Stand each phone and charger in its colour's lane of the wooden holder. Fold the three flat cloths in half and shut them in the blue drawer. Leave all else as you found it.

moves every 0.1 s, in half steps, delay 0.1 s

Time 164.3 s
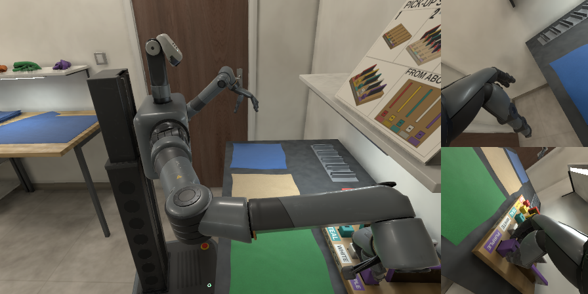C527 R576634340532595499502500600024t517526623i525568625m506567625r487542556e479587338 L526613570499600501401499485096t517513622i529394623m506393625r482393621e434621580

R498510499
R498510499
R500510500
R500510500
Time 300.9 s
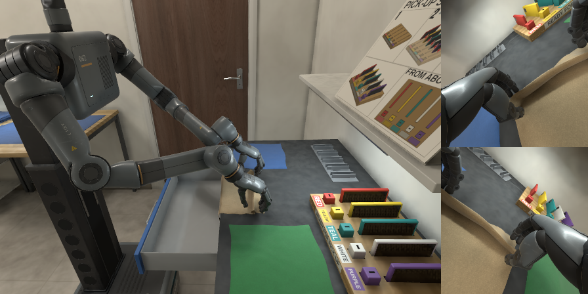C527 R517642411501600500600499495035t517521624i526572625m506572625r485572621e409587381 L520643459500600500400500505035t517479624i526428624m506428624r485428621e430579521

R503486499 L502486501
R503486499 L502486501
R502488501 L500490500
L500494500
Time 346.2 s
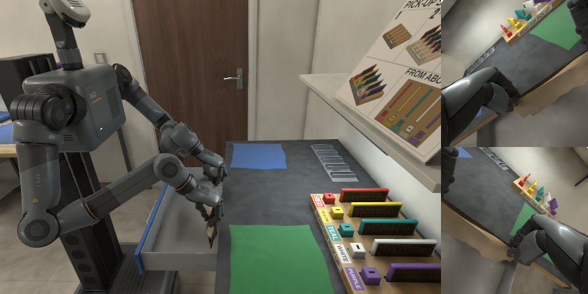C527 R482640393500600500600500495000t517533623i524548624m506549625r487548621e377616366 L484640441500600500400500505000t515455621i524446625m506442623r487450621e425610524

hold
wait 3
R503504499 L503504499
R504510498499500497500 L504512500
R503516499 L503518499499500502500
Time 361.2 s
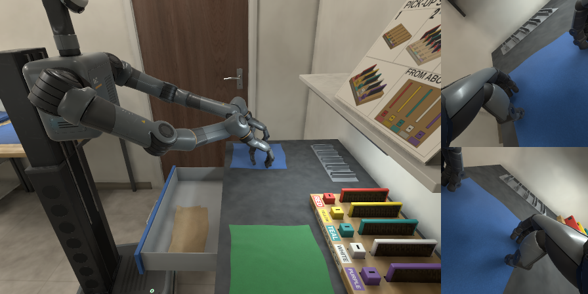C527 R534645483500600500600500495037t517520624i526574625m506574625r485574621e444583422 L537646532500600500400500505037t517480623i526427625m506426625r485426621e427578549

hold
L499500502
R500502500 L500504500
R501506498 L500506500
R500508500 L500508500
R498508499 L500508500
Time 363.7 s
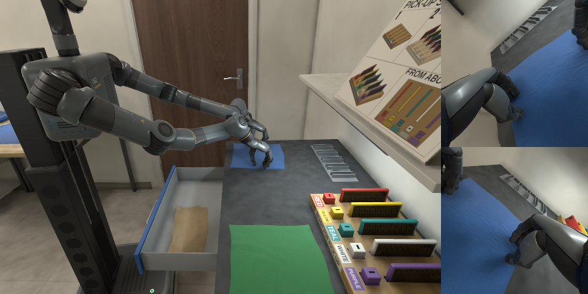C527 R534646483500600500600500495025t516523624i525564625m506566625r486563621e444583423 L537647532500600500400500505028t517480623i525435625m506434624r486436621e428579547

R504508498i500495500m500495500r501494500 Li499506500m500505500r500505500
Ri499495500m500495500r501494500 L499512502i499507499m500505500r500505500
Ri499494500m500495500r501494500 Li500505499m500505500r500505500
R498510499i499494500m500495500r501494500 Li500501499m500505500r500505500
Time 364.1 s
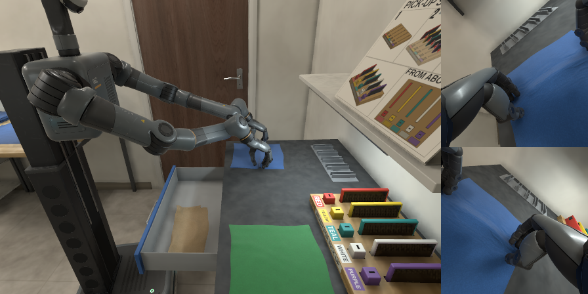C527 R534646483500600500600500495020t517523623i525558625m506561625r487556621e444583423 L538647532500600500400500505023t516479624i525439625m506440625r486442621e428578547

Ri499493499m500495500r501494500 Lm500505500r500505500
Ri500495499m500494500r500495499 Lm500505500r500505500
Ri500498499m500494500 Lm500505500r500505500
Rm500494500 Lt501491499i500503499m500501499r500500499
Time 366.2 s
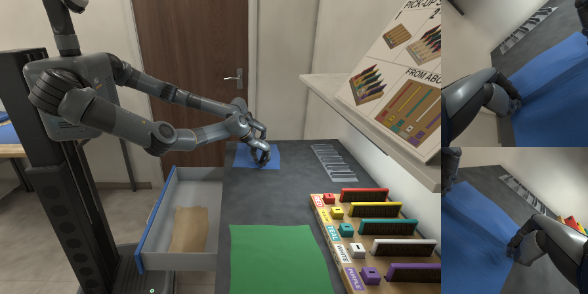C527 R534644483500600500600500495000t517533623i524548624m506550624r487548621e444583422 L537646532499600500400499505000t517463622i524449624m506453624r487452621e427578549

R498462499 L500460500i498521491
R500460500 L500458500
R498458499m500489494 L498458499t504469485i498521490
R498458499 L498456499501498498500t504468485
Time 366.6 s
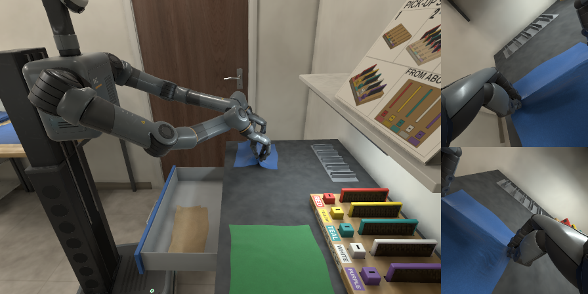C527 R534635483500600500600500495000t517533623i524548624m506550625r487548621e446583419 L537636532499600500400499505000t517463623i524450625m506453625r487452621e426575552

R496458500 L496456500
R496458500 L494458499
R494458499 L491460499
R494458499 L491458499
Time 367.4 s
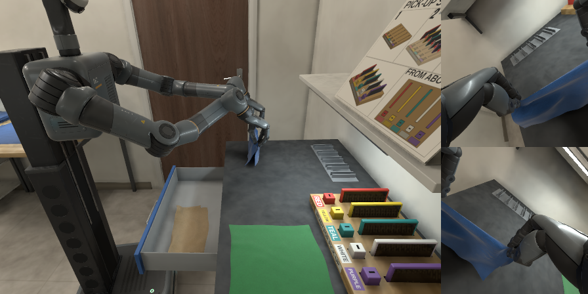C527 R531617483500600500600500495000t517533623i524548624m506550625r487548621e449579413 L534618531500600500400500504000t516460622i524448625m506452625r487452621e424571559

R475474483e501504470 L475472483
R469482478 L470482480
R468490475 L467490477
R468496472 L466496476e485500514
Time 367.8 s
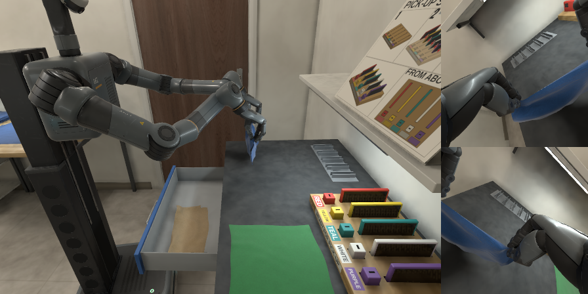C527 R526612479500600500600500495000t517533623i524548624m506550625r487548621e448582406 L529613528500600500400500504000t516460622i524448625m506452625r487452621e420571562

R467500474 L466498476
R467500474 L467498474
R467498474 L464500475
R467498474 L464500475
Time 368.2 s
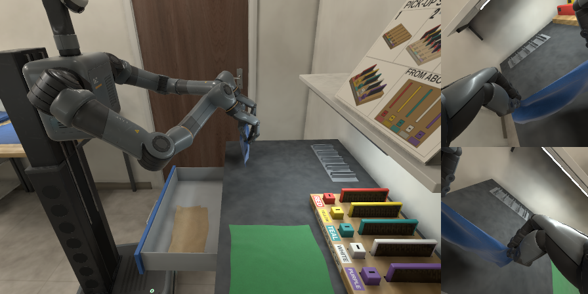C527 R519612473500600500600500495000t517533623i524548624m506550625r487548621e445586400 L522612522500600500400500504000t516460622i524448625m506452625r487452621e417572565

R467498474 L467500474
R467500474 L467500474501502503500
R467500474 L466500476
R467498474 L466500476
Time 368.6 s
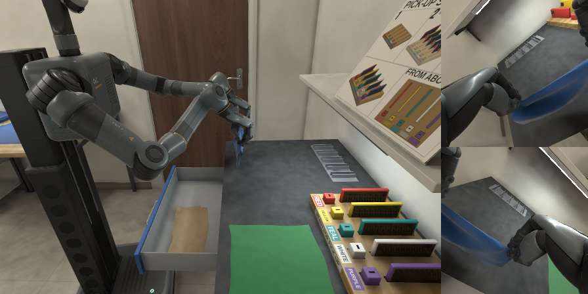C527 R511612468500600500600500495000t517533623i524548624m506550625r487548621e441590393 L514612516500600500400500505000t516460622i524448625m506452625r487452621e414573566

R468498472498500499500 L467498474
R468500472 L465498473
R468500472 L467502474
R468500472e484506468 L467502474
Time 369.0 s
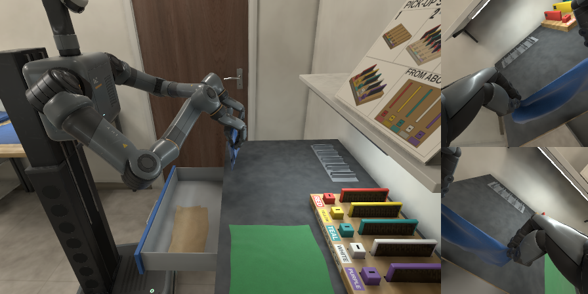C527 R504611462500600500600499495000t517533623i524548624m506550625r487548621e436593387 L507612510500600500400500505000t516460622i524448625m506452625r487452621e411575567

R468500472 L468502472
R469500470 L468500472
R470502471 L468500472
R470502471 L468502472
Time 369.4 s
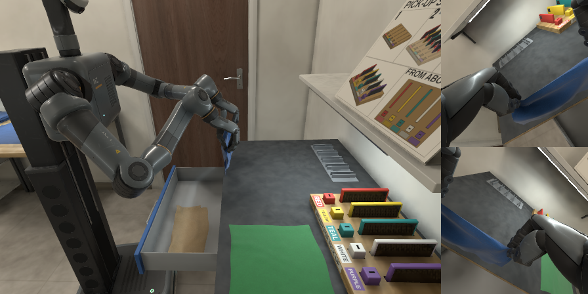C527 R497611456500600500600500495000t517533623i524548624m506550625r487548621e432594381 L500612504500600500400500505000t516460622i524448625m506452625r487452621e409577567

R471502470 L469504470e497504498
R469502470 L469504470
R469504470 L469502470
R469504470 L469502470
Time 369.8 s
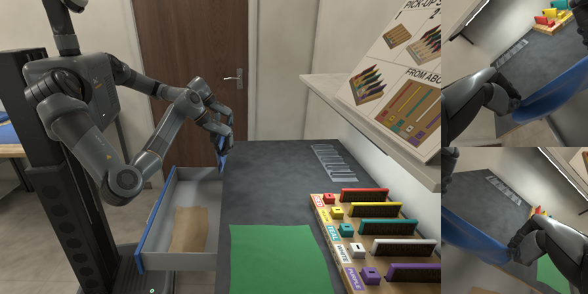C527 R491612450500600500600500495000t517533623i524548624m506550625r487548621e426595374 L493613498500600500400500505000t516460622i524448625m506452625r487452621e409579566

R471502470 L469502470
R471502470 L468504472
R470502471e466508478 L468504472
R469504470e464510479 L469504470
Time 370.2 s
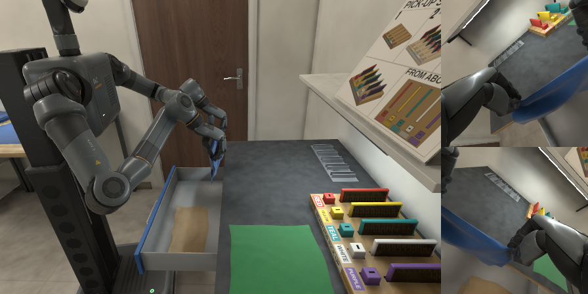C527 R485612443500600500600500495000t517533623i524548624m506550625r487548621e419597368 L486613492500600500400500505000t516460622i524448625m506452625r487452621e408581564

R473512471 L472510472
R478520474 L474518473
R486530480 L482528478
R492538486 L490538485
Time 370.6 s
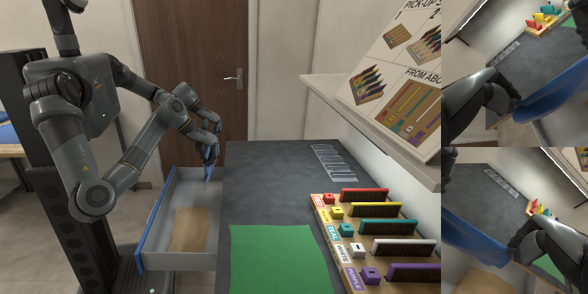C527 R479615438500600500600500495000t517533623i524548624m506550625r487548621e412597363 L480616486500600500400500505000t516460622i524448625m506452625r487452621e408585562

R497540489 L496542491
R500542493 L500542493e496508495
R501542494 L503542495e496506495
R503542495 L505542496e495508493
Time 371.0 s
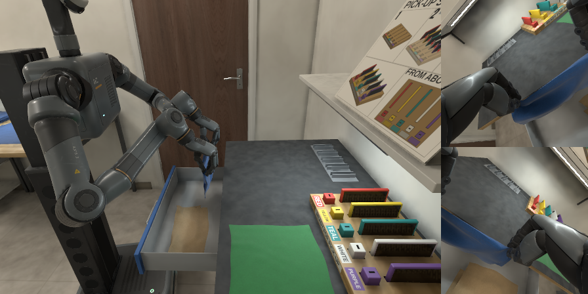C527 R479624435500600500600500495000t517533623i524548624m506550625r487548621e407598361 L480625484500600500400500505000t516460622i524448625m506452625r487452621e406587560

R507540495 L506542497
R510540494 L508540498
R513538498 L513538498
R514536499 L514538499
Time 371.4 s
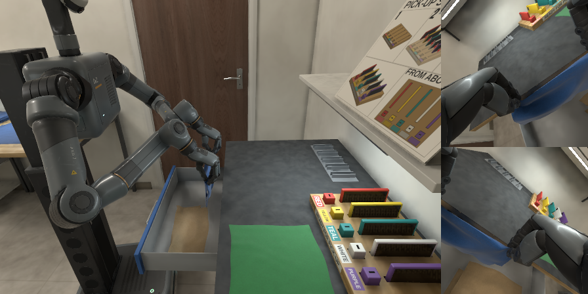C527 R480633434500600500600500495000t517533623i524548624m506550625r487548621e405598361 L481633483499600500400499505000t516460622i524448625m506452625r487452621e406589558

R513530498 L513532501
R510526499 L511526502
R507520500 L509520501
R505512499 L504514500
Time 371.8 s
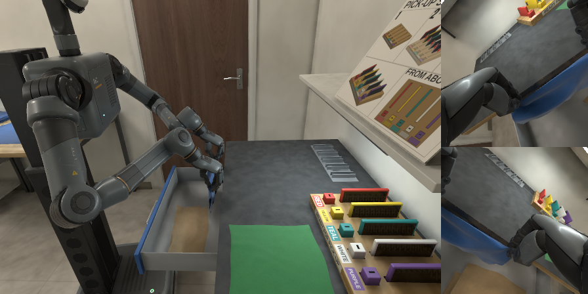C527 R483640434500600500600500495000t517533623i524548624m506550625r487548621e405599362 L484640483499600500400499505000t516460622i524448625m506452625r487452621e406591557

R503506499 L502506501
hold
hold
L500500500
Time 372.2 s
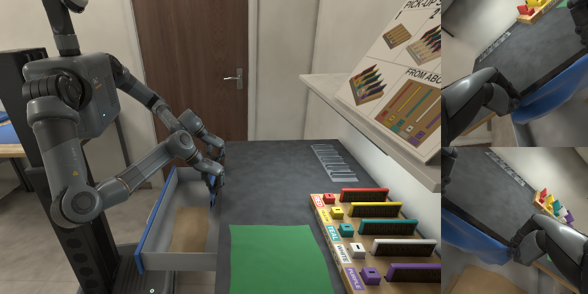C527 R483641434500600500600500495000t517533623i524548624m506550625r487548621e405599362 L484641483499600500400499505000t516460622i524448625m506452625r487452621e406591556

hold
hold
hold
hold
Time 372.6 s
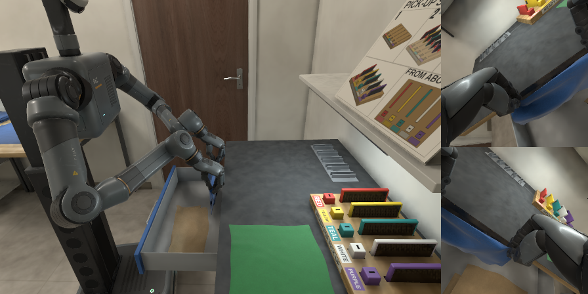C527 R483641434500600500600500495000t517533623i524548624m506550625r487548621e405599362 L484641482500600500400500505000t516460622i524448625m506452625r487452621e406591556

hold
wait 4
R505504499 L504504500
R508508498 L509508501
R507514500 L509514501501500498500
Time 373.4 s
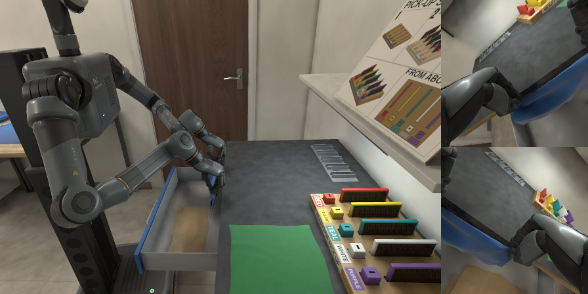C527 R484642434500600500600500495000t517533623i524548624m506550625r487548621e406599362 L485642482500600500400500505000t516460622i524448625m506452625r487452621e406591556

R504520500500498500500e504498498 L503520502
R494522499 L493522500
R484522500 L486522501e491502504
R478520501 L480520502
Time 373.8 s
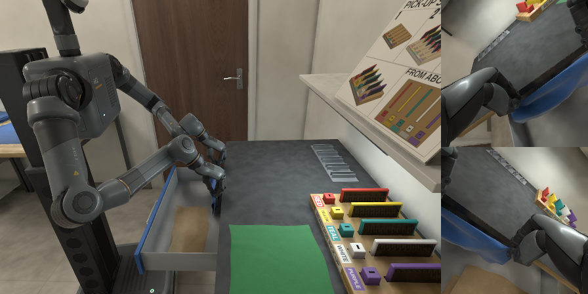C527 R483646434500600500600500496000t517533623i524548624m506550625r487548621e405599362 L485647482500600500400500505000t516460622i524448625m506452625r487452621e405592556

R478518501 L477520503
R477518500 L476518502
R475516499 L476516502
R475516499 L476516502
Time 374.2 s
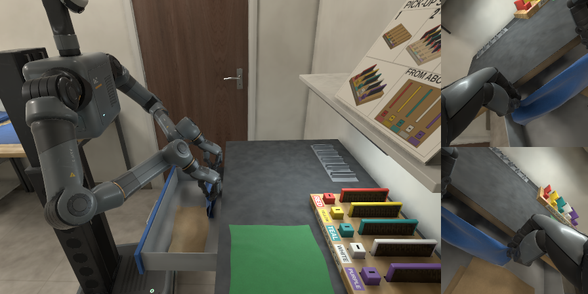C527 R478650435500600500600500496000t517533623i524548624m506550625r487548621e401600362 L479651483500600500400500505000t516460622i524448625m506452625r487452621e401594557

R477516500 L476516502
R477516500 L475518504
R475516499 L476516502
R475516499 L476516502
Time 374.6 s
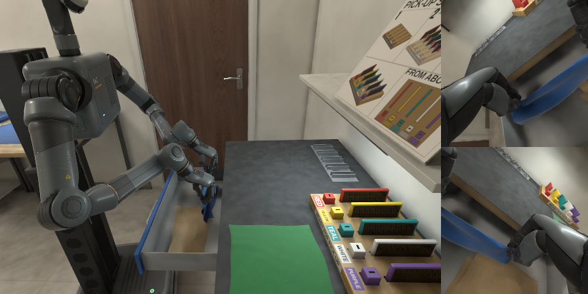C527 R473653435500600500600500496000t517533623i524548624m506550625r487548621e397600361 L474654483500600500400500505000t516460622i524448625m506452625r487452621e397595557

R477516500 L476516502
R477516500 L476516502i498523489
R476514502e490498494 L474518501e488500505
R474514501 L476516502
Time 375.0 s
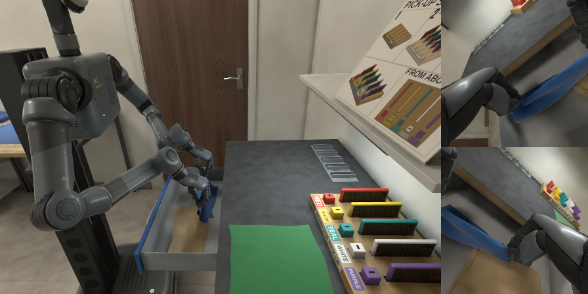C527 R468657435500600500600500496000t517533623i524548624m506550625r487548621e394600360 L469658483500600500400500505000t516459622i524448625m506452625r487452621e394596558

R475516499 L476516502
R475516499 L477516503
R475516499 L476518505
R476514502 L476518502t505477488
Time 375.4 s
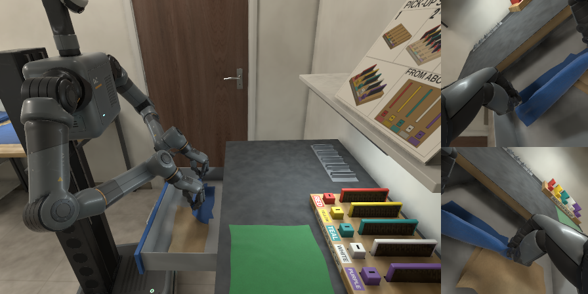C527 R463660435500600500600500495000t517533623i524548624m506550625r487548621e390600360 L464661484500600500400500505000t516455621i524452624m506454624r487452621e390596559

R477514503 L477518500
R480512502 L481512501
L491506499t504485493i499512494m500503496r500496500
hold
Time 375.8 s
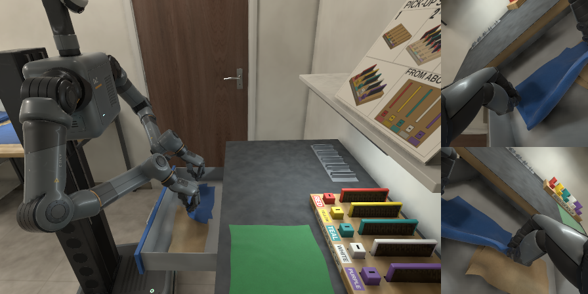C527 R459662435500600500600500496000t517533623i524548624m506550625r487548621e388600360 L460664484500600500400500505000t515455621i524451625m506453624r487452621e387597559

Lt505479490i499516492m500505496r500497500
R500500500 L500500500t504483492i499514493m500505497
L503500499t503491495i499510495m500503498
R493504500 L512502495500500504500t501499499i500505498m500500499
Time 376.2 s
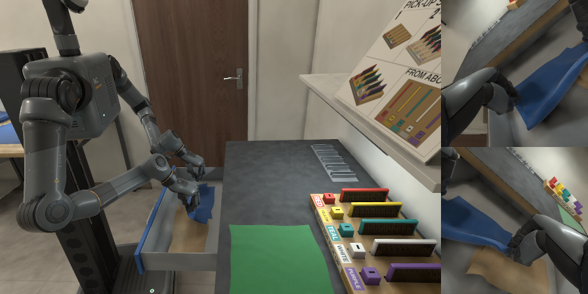C527 R459662435500600500600500496000t517533623i524548624m506550625r487548621e388600360 L460664484500600500400500505000t516453620i524449625m506451624r487449621e387597559

R490510501 L523502492499500509500t500507501i500501500m500498501
R490512501 L527502490501500510500t500508501i500500501m500497501
R490510501 L527502490501500510500
R490510501 L525502489501500510500m500498501
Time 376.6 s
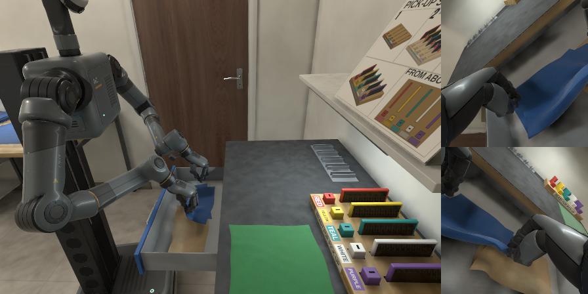C527 R457664436500600500600500496000t517533623i524548624m506550625r487548621e386601360 L465665482493600501400493505000t516460621i524449625m506448625r487449621e393597556

R490510501 L524500491499500509500t500501500m500500501
R490510501 L524502491499500509500t502488495i499506497m500504498
R490510501 L526506492500500507500t503476489i499513493m500508495
R490512501 L524510491500500507500t504474488i499514492m500509495
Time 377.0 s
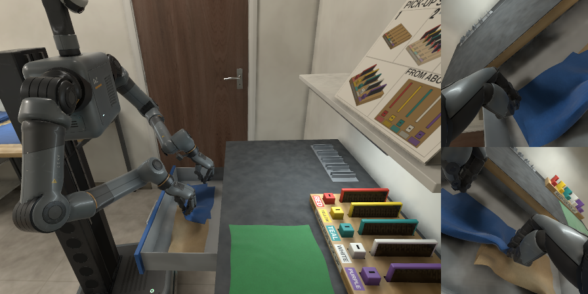C527 R455667436500600500600500496000t517533623i524548624m506550625r487548621e385601360 L470666480487599501401487505000t514459620i524453624m506450624r487449621e399598552

R490512501 L520512493t503483493i499508496m500505498
R490512501 L516516493501500503500t503492497i500503498m500503499
R490510501 L513520494t501501500i500499500m500501500
R491510499 L510520494t500507501i500497501m500499500
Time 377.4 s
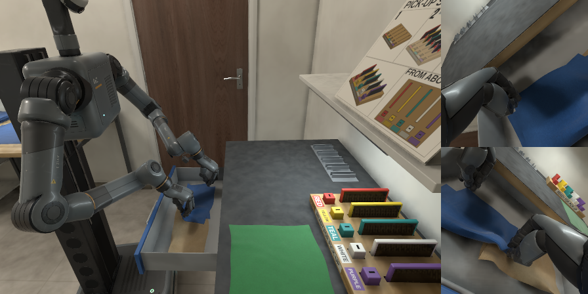C527 R452669436500600500600500496000t517533623i524548624m506550625r487548621e383601361 L474669478484599501401484505000t515457619i524450624m506449625r487449621e402599549

R493508500 L509518496i500497501
R495506501 L507514495t500505501i500498501
R497504501 L505510496t501495499i500504499m500502499
Lt501506502i500499500m500499500
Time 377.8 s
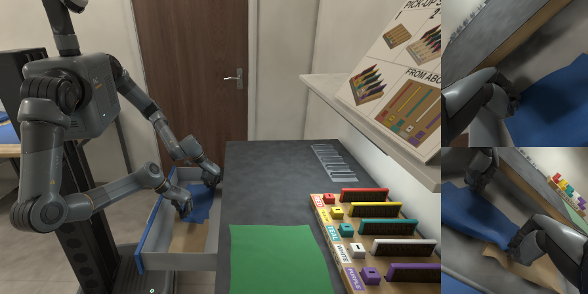C527 R451671436500600500600500496000t517533623i524548624m506550625r487548621e383601361 L475672477484599501401484505000t515462620i524448625m506448625r487449621e403599547

Lt501504502i500499500
Lm500499501
Lt501501501
Lt501499501i500501500m500501500
hold
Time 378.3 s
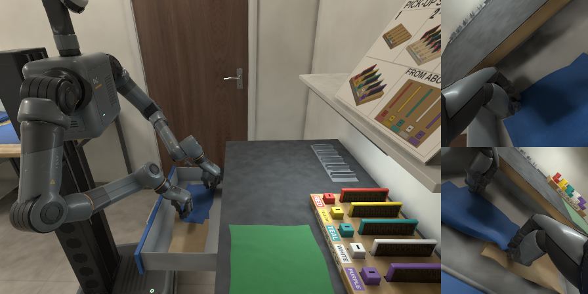C527 R451671436500600500600500496000t517533623i524548624m506550625r487548621e383601361 L475672477484599501401484505002t516466622i524447625m506448625r487449621e403600547

Lt500498501
L499502502t500497501
L497506501t501496501i500501500e502496504
L497506501498500499500t501495500i500501499
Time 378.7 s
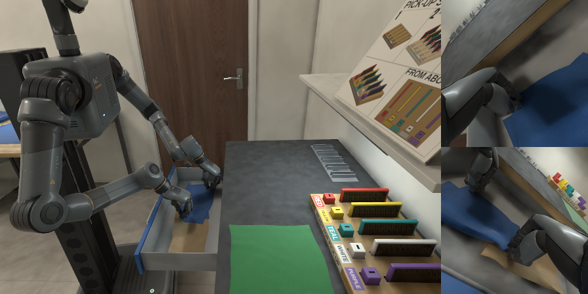C527 R451671436500600500600500496000t517533623i524548624m506550625r487548621e383601361 L475673478484599501401484505000t516463624i524448625m506448625r487449621e403599547

L498504499t501495500i500502499m500501500
Lt502486495i499508496m500504498
L500502500t503477490i499514494m500507496
Lt502487495i499508497m500504498
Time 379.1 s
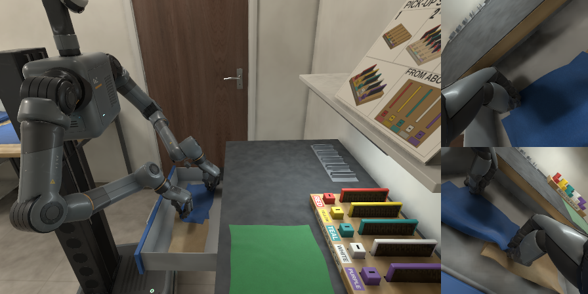C527 R451671436500600500600500496000t517533623i524548624m506550625r487548621e383601361 L475674477485599500401485505000t516458623i524449625m506450624r487449621e403599547

L500500500t501495498i500505498m500501499
Lt500501499i500502499m500499500
L500500500m500500499
L500502500m500501500
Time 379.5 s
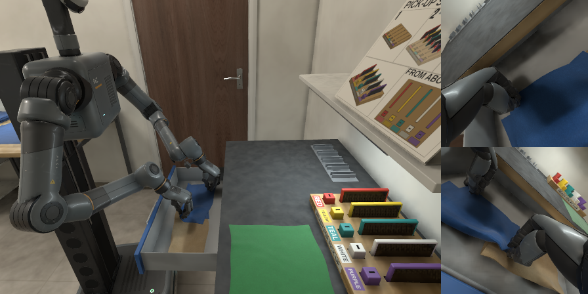C527 R451671436500600500600500496000t517533623i524548624m506550625r487548621e383601361 L475674477485599500401485505000t516460622i524449625m506449624r487449621e403599547

L500504500m500501500
Li500501500
L498502499
L497502501
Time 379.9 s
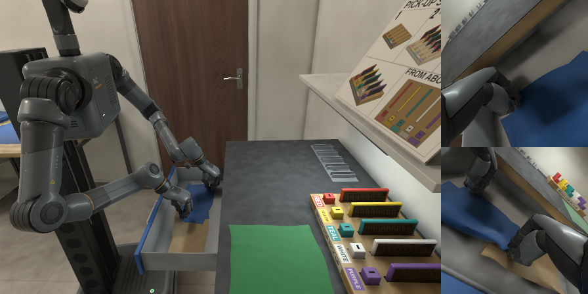C527 R451671436500600500600500496000t517533623i524548624m506550625r487548621e383601361 L475674477485599500401485505000t516460622i524448625m506450624r487449621e403599547

L499502502t501498500i500502499
hold
Lt502490497i499509497m500504499r500504500
Lt503478491i499516494m500507497
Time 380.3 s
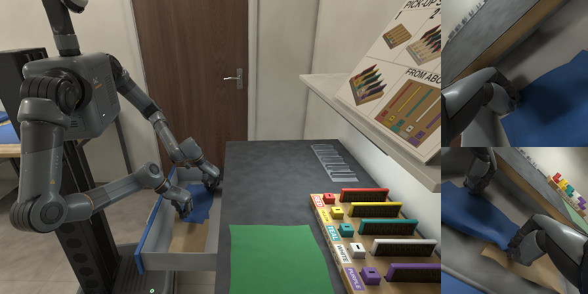C527 R451671436500600500600500496000t517533623i524548624m506550625r487548621e383601361 L475675478485599500401485505000t516460623i524449625m506450624r487449621e403599547

Lt505469484i498521490m500510495
L499502506t505470485
L497502510
L496502511
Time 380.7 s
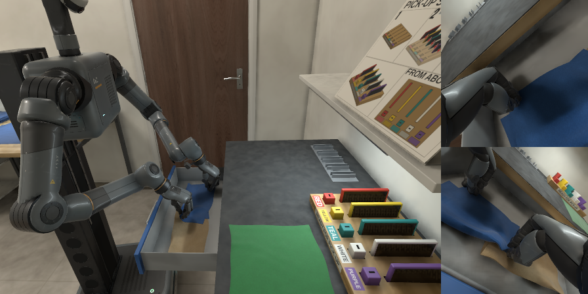C527 R451671436500600500600500496000t517533623i524548624m506550625r487548621e383601361 L475675479485599500401485505000t515457622i524451624m506451624r487452621e402599548

L496504511
L496504511
L495504513502498501500
L496504514
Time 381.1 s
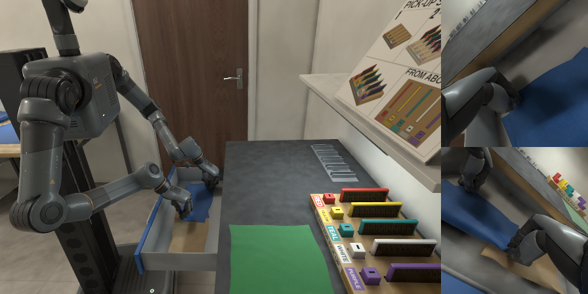C527 R451671436500600500600500496000t517533623i524548624m506550625r487548621e383601361 L474675481485599500401485505000t515457622i524451624m506451624r487453621e401599549

L496504514
L496502514
L495502513
hold
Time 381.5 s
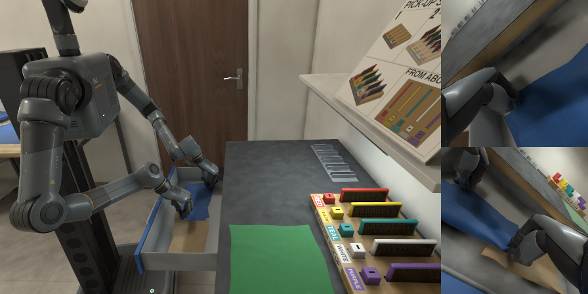C527 R451671436500600500600500496000t517533623i524548624m506550625r487548621e383601361 L473675483485599500401485504000t515457622i524451624m506451624r487453621e400598551

hold
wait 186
L499502502
L496504502
L494502503502502501500
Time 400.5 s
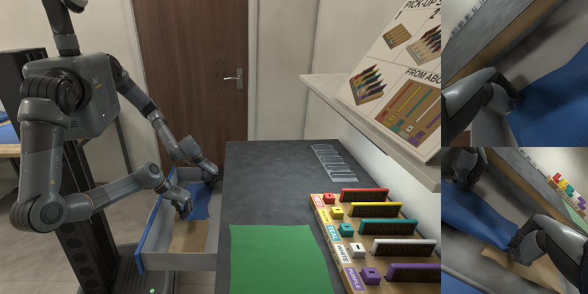C527 R451671436500600500600500496000t517533623i524548624m506550625r487548621e383601361 L473675484485599501401485504000t515457622i524451624m506451624r487453621e400598551

L492502502
L493502500
L493502500
hold
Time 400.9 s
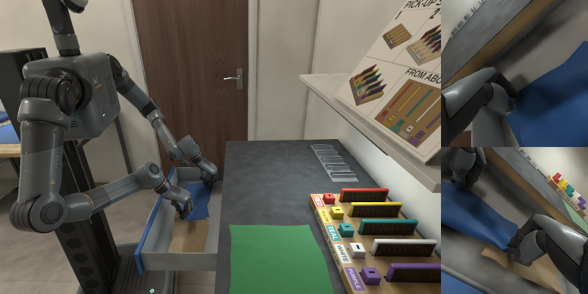C527 R451671436500600500600500496000t517533623i524548624m506550625r487548621e383601361 L471675484484599501401484505000t515457622i524451624m506451624r487453621e399598552

hold
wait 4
R496500500t503530488i499484492m500492495r500502500 L499500502
R493500500t501516495i500499498m500503498r499508501 L499496502498500499500
R493500500t500498500i501515501m500514500r498520502 L500492500
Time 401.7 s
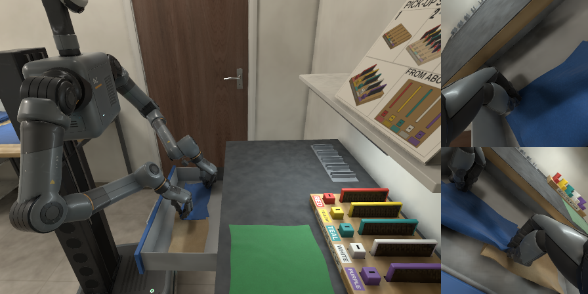C527 R451671436500600500600500496000t517533623i524548624m506550625r487548621e382601361 L471675484484599501401484505000t515457622i524451624m506451624r487453621e399598552

R493500500t499491501i502519502m500519501r499515500 L498488499499500497500
R493500500t499487501i502518500m500517500 L498486499500500496500
R493500500t500490501m500509500r499506499 L498484499499500495500
R493500500t500497500i500504499m500502499 L497482501499500495500
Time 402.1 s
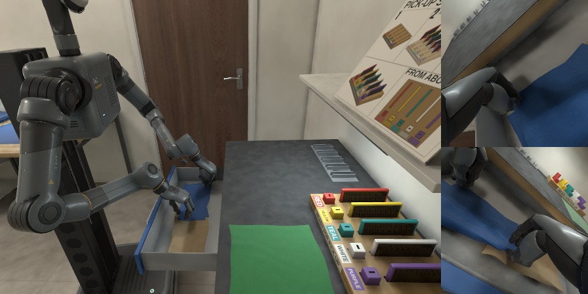C527 R449671436500600500600500496026t516526624i525567625m506569625r486564621e381601361 L471672484487599501401487505000t515456622i524451624m506451624r487453621e397598553

R493500500m500499500 L497482501500500496500t504480491i499512494m500505497r500496500
R493500500r500502500 L496482500500500496500t503488494i499507496m500502498
R493500500 L494480499500500496500t502495497i500503498m500500499
R495496501 L493482500500500496500t501502500i500499500m500498501
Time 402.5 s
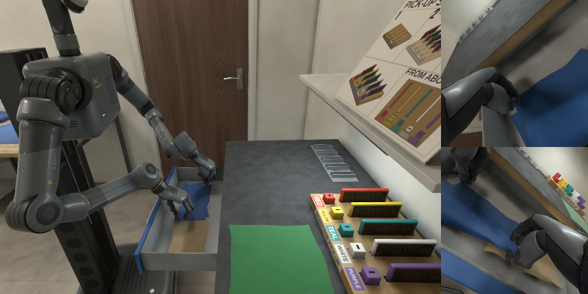C527 R448671436500600500600500496028t517524624i526569625m506569625r485569621e380601361 L470668484490600500401490505000t516456622i524449625m506450624r487449621e395597555

R495490501 L496482500500500496500t500502500
R496486500e504496493 L496482500500500496500
R498482499 L494482499499500495500
R500478500 L493484500500500493500
